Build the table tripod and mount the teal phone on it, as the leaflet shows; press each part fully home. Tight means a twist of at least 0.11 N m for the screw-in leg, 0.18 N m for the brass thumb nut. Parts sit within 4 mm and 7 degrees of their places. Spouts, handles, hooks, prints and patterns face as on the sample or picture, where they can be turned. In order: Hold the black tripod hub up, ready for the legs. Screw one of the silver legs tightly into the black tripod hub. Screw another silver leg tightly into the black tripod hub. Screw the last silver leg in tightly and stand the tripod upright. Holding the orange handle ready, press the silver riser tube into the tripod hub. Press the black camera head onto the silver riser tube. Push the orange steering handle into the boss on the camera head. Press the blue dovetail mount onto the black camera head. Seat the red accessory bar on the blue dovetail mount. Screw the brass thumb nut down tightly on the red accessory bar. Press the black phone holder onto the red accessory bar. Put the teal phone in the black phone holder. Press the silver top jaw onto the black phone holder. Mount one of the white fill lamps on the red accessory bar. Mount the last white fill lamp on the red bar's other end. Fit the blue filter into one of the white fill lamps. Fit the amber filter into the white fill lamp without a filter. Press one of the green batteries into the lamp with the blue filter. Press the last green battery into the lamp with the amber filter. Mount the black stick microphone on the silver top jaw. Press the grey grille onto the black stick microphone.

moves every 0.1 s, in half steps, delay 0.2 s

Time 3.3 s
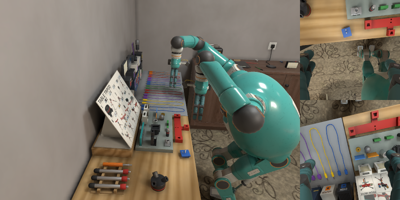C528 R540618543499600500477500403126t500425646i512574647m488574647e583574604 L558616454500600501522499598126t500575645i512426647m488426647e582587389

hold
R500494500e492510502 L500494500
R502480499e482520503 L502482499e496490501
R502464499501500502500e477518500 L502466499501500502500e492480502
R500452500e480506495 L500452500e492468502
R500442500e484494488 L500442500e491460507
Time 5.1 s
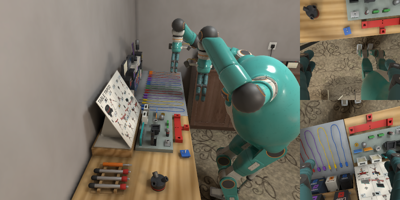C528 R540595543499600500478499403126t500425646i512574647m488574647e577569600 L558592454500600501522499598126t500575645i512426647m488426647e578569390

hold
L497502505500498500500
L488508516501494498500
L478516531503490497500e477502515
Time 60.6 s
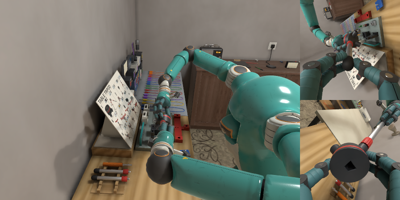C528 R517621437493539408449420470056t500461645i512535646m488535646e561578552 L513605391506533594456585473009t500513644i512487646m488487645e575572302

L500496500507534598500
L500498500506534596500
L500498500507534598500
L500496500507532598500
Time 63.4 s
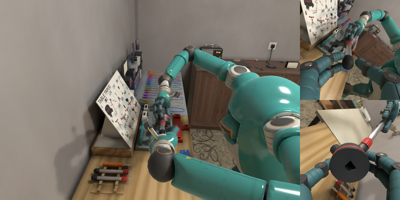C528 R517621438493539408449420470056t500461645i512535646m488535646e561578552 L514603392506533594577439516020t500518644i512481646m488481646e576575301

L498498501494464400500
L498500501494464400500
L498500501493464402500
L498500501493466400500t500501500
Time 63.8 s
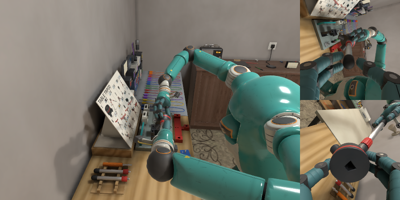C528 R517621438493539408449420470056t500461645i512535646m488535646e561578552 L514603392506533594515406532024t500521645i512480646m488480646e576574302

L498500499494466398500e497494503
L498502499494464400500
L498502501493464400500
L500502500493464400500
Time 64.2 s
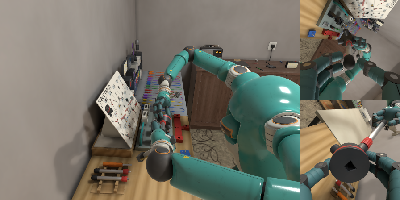C528 R517621438493539408449420470056t500461645i512535646m488535646e561578552 L513603392507533594441425530025t500522645i512479646m488479646e575574302

L500502500493466400500
L499502498494466400500
L499502498494464400500e502492501
L502502499493464400500
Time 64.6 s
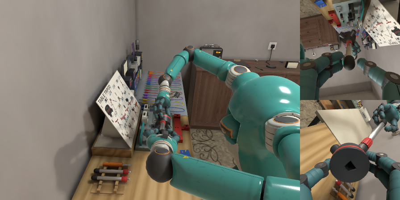C528 R517621438493539408449420470056t500461645i512535646m488535646e561578552 L513604392506533594401488511026t500522645i512479646m488479646e575573302

L502500501493466400500
L502502499494466400500
L501502498494464400500
L504500499494464400500
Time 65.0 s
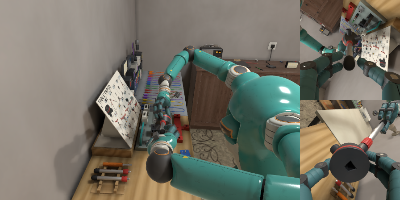C528 R517621438493539408449420470056t500461645i512535646m488535646e561578552 L513604392506533594419557485026t500522645i512479646m488479646e575572302

L504500501494464398500e501488504
L502500499492466398500
L502498499493466400500
L502500499494464400500
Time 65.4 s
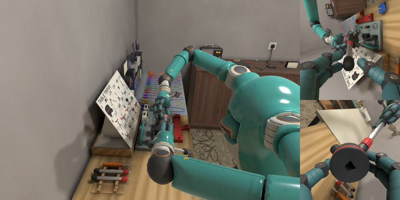C528 R517621437493539408449420470056t500461645i512535646m488535646e561578552 L514605391506533594485594469026t500522645i512479646m488479646e576571303

L502500499493466402500
L502498501496472418500
L501498502497478437500t500497500i500504500m500503500
L500500500498484457500t500496500
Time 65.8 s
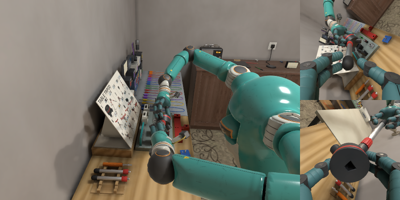C528 R517620437493539408449420470056t500461645i512535646m488535646e561578552 L514604391506533594559575470026t500522645i512479646m488479646e576570303

L502500499497490474500i500504500m500503500
L502500501t500496500i500504500m500504500
L501500502500500500500t500496500i500504500
Li500504500m500504500
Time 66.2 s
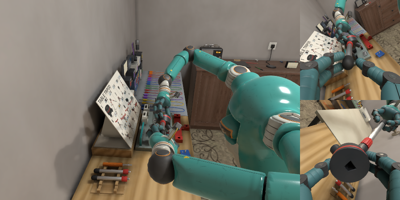C528 R517621438493539408449420470056t500461645i512535646m488535646e561578552 L514604391506533594584549477019t500519645i512483646m488482646e576570303

Lt500496500i500502500m500504500
Lt500500501i500501500m500499500
Lt500487495i500510496m500509497
L501500502t500475486i500521490m500519491
L501500502500502506500t500467479i500527486m500526487
L500500500501506516500t500469480
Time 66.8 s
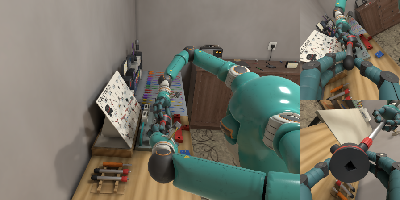C528 R517621438493539408449420469056t500461645i512535646m488535646e561578552 L514604391506533594584549477013t500515646i512485647m488485646e576570303

L500500500503512534500i500527487m500526488
L500500500505518553500m500526487
L500500500504526574500
L498502499505532590500
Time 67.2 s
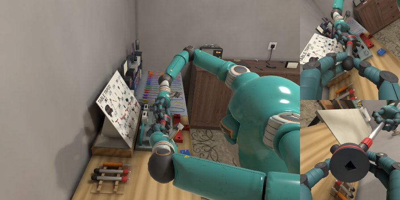C528 R517620437493539408449420470056t500461645i512535646m488535646e561578552 L514604392506533594576560474009t500512644i512487646m488486645e576570303

L498502499505534598500
L498500501505536598500e498500501
L498498501506536600500
L498500501506534600500
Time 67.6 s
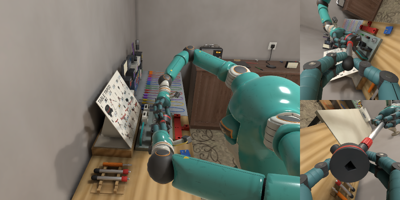C528 R517620437493539408449420470056t500461645i512535646m488535646e561578552 L514604392506533594530590467009t500512644i512487646m488486645e576571302

L498500499506534600500
L498498499506536600500
L498498501506534600500
L498498501506534600500e502498499
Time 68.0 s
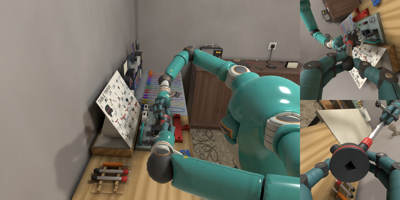C528 R517621437493539408449420470056t500461645i512535646m488535646e561578552 L513604392506533594446580475009t500512644i512487646m488486645e575572302

L500498500506534600500
L500496500506534600500
L500498500507534598500
L500498500507534600500
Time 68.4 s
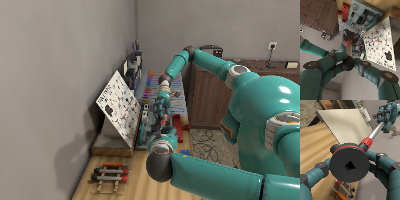C528 R517620437493539408449420470056t500461645i512535646m488535646e561578552 L513604392506533594402522498009t500512644i512487646m488486645e575572302

L500498500506534600500
L502498499506534600500
L502496499507534600500e504500499
L502498499507536600500
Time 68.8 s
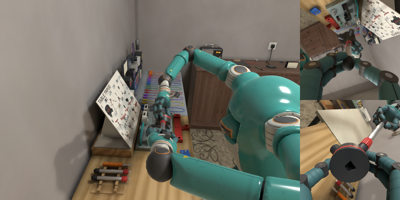C528 R517621437493539408449420469056t500461645i512535646m488535646e561578552 L513604392506533594415452522009t500512644i512487646m488486645e575573302

L502498499507536600500
L504498499507534600500
L504500499507534600500
L504500499507534600500
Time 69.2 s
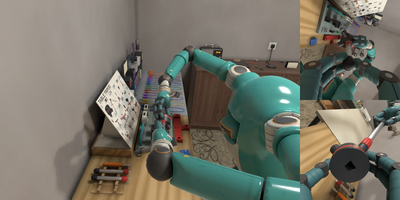C528 R517620437493539408449420469056t500461645i512535646m488535646e561578552 L513603392506533594477409534009t500512644i512487646m488486645e575574302

L502500499507536600500e502498499
L502500499507536598500
L502500499505530584500
L501502498503522563500t500476487i500520491m500520491
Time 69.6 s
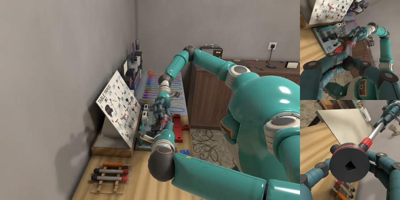C528 R517621437493539408449420469056t500461645i512535646m488535646e561578552 L514603392506533594552418526009t500512644i512487646m488486645e576575301

L501500498504516543500t500491497i500507498m500507498
L501500498503510524500t500501500i500499500m500499500
L500500500501506512500t500502500i500498500m500498500
L500500500t500503499i500497499m500497499
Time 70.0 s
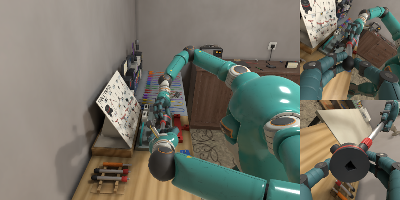C528 R517621437493539408449420470056t500461645i512535646m488535646e561578552 L514604392506533594588453511009t500513644i512487646m488486646e576575301

L500500500500498494500t500503499i500497499m500496499
L500500500499494484500t500505500i500494500m500495500
L500500500499488467500t500505501m500495501
L500498500496482449500m500498501
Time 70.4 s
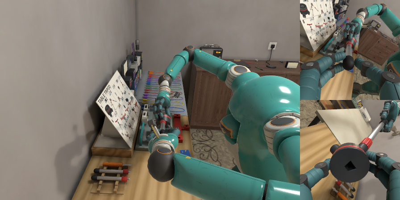C528 R517621438493539408449420469056t500461645i512535646m488535646e561578552 L514604392506533594589456509016t500517644i512484646m488483645e576575301

L500498500496474426500m500499501
L498498501495468408500
L498500501493464400500
L498500501492464398500t500501500e501492502
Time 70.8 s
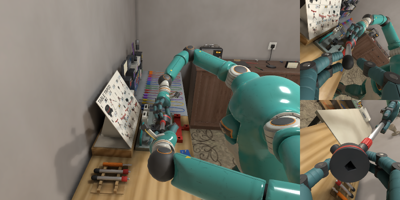C528 R517621438493539408449420470056t500461645i512535646m488535646e561578552 L514603392506533594566428521025t500521645i512479646m488479646e576575301

L498498501494464400500
L498498501494464400500
L498502499494464398500
L498502499494464398500
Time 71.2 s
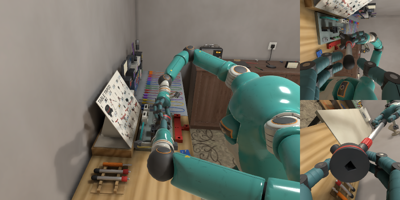C528 R517621438493539408449420470056t500461645i512535646m488535646e561578552 L514603392506533594494406533026t500522645i512479646m488479646e576574302

L498500501494464400500
L500500500494464400500e499488504
L500502500494464398500
L500502500494464398500
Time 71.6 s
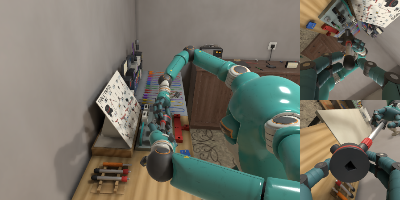C528 R517621438493539408449420470056t500461645i512535646m488535646e561578552 L513603392505533594425440525026t500522645i512479646m488479646e575574302

L499504498493466400500
L499502498493466400500
L502500499494464398500
L502502499494464400500
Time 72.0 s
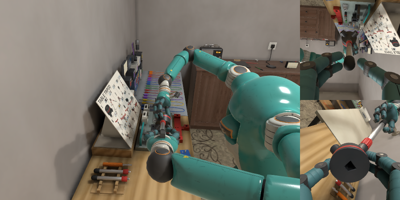C528 R517621438493539408449420470056t500461645i512535646m488535646e561578552 L513604392506533594400509503026t500522645i512479646m488479646e575572302

L502502499494464398500
L502502499494464398500
L502500499494464400500
L502500499494464400500e502492501
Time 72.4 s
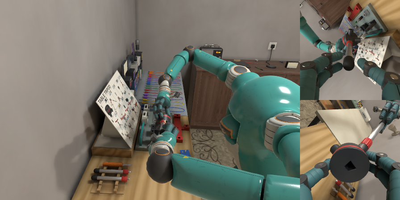C528 R517620438493539408449420470056t500461645i512535646m488535646e561578552 L513604392506533594436573478026t500522645i512479646m488479646e575572302

L502500501494466398500
L502500501494466400500
L502500499494464398500
L504498499493466402500
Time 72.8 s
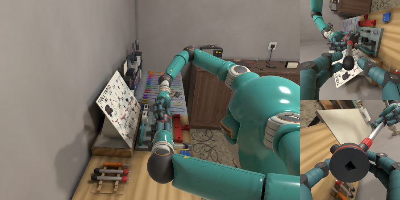C528 R517620438493539408449420470056t500461645i512535646m488535646e561578552 L514604392506533594509594467026t500522645i512479646m488479646e575571303

L504498499495470416500
L502500501496478435500t500497500i500503500m500504500
L500500500498486457500t500496500i500504500m500505500e499494502
L500500500499492475500t500496500
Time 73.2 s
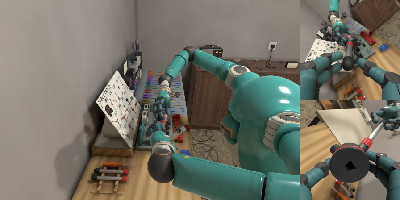C528 R517621438493539408449420470056t500461645i512535646m488535646e561578552 L514604392506533594574562474026t500522645i512479646m488479646e576570303

L501498502499496490500t500496500i500504500m500505500
Lt500496500i500504500m500505500
L501500502499500502500t500496500m500505500
Lt500496500i500504500m500501500
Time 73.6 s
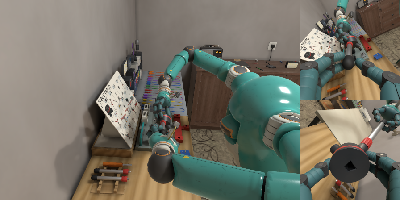C528 R517621438493539408449420470056t500461645i512535646m488535646e561578552 L514604392506533594587544479018t500518645i512483646m488484647e576569303

Lt500494498i500504499m500505498
Lt500481491i500514494m500515493
L500500500501500502500t500471483i500523489m500525488
L500500500502502508500t500477487i500518492m500520491
L500500500502506516500t500477488i500518492m500520491
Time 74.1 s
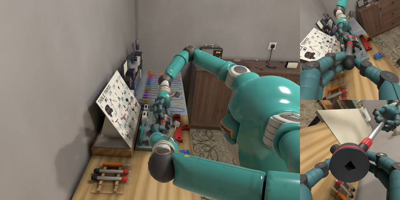C528 R517621438493539408449420469056t500461645i512535646m488535646e561578552 L514604392506533594587545479012t500514645i512486646m488486646e576569303

L500500500501512533500
L500500500502520551500
L500500500504526572500
L498502499506530586500
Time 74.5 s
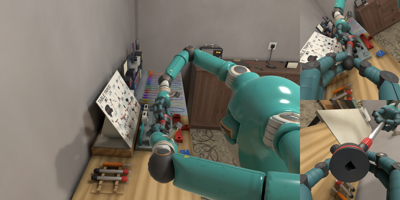C528 R517620437493539408449420470056t500461645i512535646m488535646e561578552 L514604392506533594579556475009t500513644i512486646m488487646e576570303

L498502499507532592500
L498500499506534594500
L498500501505534592500e495496504
L498500501506534594500
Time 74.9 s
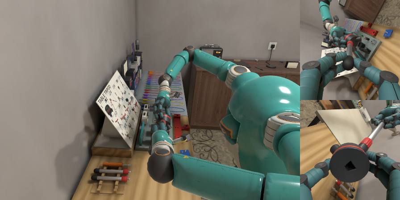C528 R517620437493539408449420470056t500461645i512535646m488535646e561578552 L514605392506533594528590467009t500513644i512486646m488487646e575571303

L498498501506534594500
L499500498506532594500
L499498498506532594500
L500498500506532594500
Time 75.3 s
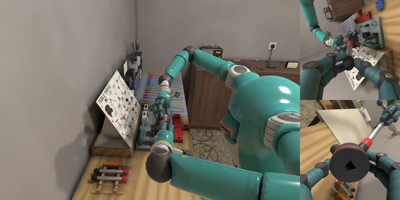C528 R517621438493539408449420470056t500461645i512535646m488535646e561578552 L513605392507533594457586473009t500513644i512486646m488487646e575571303

L498498501506534594500
L498498501506534594500
L500498500506532594500
L500498500506532594500
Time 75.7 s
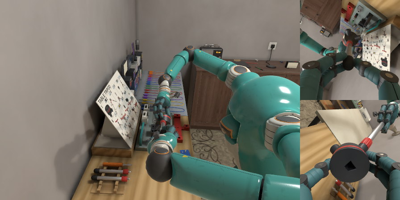C528 R517621437493539408449420469056t500461645i512535646m488535646e561578552 L513604392507533594408538493009t500513644i512486646m488487646e575572303

L502496499506532594500
L502496499506534594500e504498499
L502498499506534594500
L500498500507532590500t500476487i500519492m500521491
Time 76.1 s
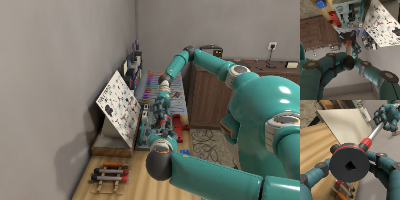C528 R517621437493539408449420469056t500461645i512535646m488535646e561578552 L513604392506534594406470517009t500513644i512487646m488487646e575573302

L502500499505524569500t500473485i500522490m500523489
L502498499503516549500
L502498499502512537500t500473484
L500500500502512535500t500471483i500523489m500524488
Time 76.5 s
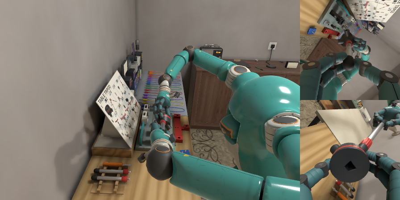C528 R517621437493539408449420469056t500461645i512535646m488535646e561578552 L513604392506534594446422532009t500513644i512487646m488487646e575574302

L500500500503512534500t500470482i500524488m500526487
L499500498503512534500
L501500498503512534500
L502498499502512535500m500525487
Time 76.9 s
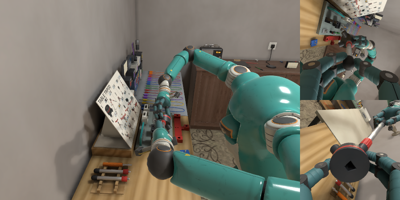C528 R517621437493539408449420469056t500461645i512535646m488535646e561578552 L513603393506534594472410534009t500513644i512487645m488488646e575574302

L502498499502512535500t500469480i500525487m500526486
L502500499503514534500
L502500499503514534500
L499498498503512534500e502492501
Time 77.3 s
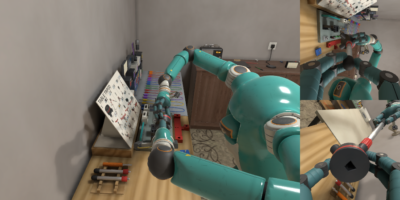C528 R517620437493539408449420469056t500461645i512535646m488535646e561578552 L514603392505534594499406534009t500513644i512487645m488488646e576574302

L501498498504512536500
L502498499503512534500
L502500499501510527500
L500500500501506516500
